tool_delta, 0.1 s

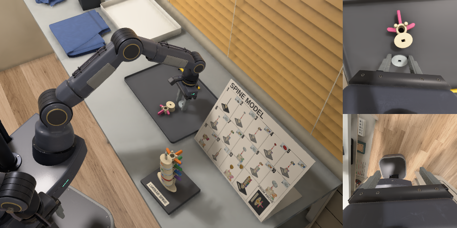R -342 939 388, 0 100 0, -53 0 -85, 110. L 36 1181 1066, -22 97 -9, -38 0 93, 47. Base. Camera 1981, 0 76 65, 100 1 0

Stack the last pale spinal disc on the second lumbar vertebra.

R500500500500500500500 L504499489500500500495 B500500500
